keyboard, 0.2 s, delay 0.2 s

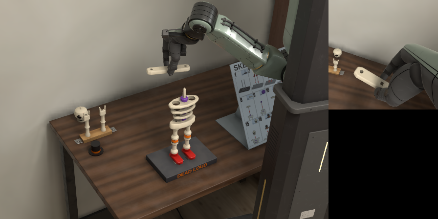R 45 902 1443, -13 99 -4, -28 0 96, 9, tips 20 38 148, 20 79 150, 8 54 76, -14 52 68. Base. Camera 1216, 2 60 80, 100 -3 0

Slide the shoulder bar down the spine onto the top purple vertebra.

> d18 r3 s29 q5 x9
